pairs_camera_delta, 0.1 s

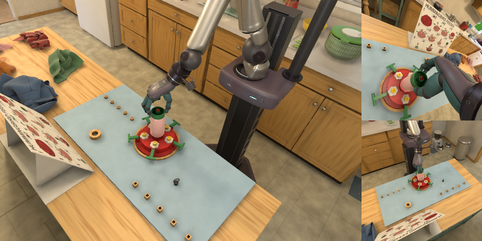R -88 -36 945, -9 73 68, -95 14 -26, 47, tips 15 15 124, 24 77 126, 6 77 125, -10 43 56, -22 42 51. Base. Camera 843, 9 -70 -71

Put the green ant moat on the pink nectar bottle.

position x=+0 y=+0 z=+0 grip=-15 thumb thumb_x=+0 thumb_y=+4 thumb_z=+0 index index_x=+0 index_y=-3 index_z=+0 middle middle_x=+0 middle_y=-2 middle_z=+0 ring ring_x=+0 ring_y=+0 ring_z=+0 little little_x=+0 little_y=+0 little_z=+0
